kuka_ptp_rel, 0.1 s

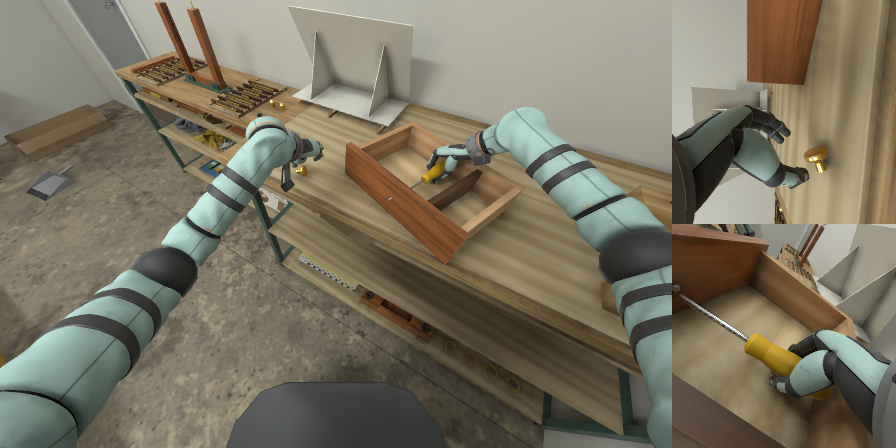R joints 64 53 -36 66 111 -77 6, 648 -263 39, -13 18 -98, 83 56 -1, 0, tips 13 32 103, 19 45 104, 4 41 103. L joints 62 21 -25 81 47 -76 -7, 692 81 64, 52 27 -81, -53 84 -7, 46, tips 13 -10 104, 20 -69 105, 5 -69 106. Torso joints 193. Base. Head 0 42. Camera 175 -1 464, 60 0 -80, 0 -100 0

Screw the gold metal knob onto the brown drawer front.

L: PTP_REL {A1 0.29, A2 -1.61, A3 -0.45, A4 -0.38, A5 -4.15, A6 -2.32, A7 4.54}
L: GRIP(46.2)
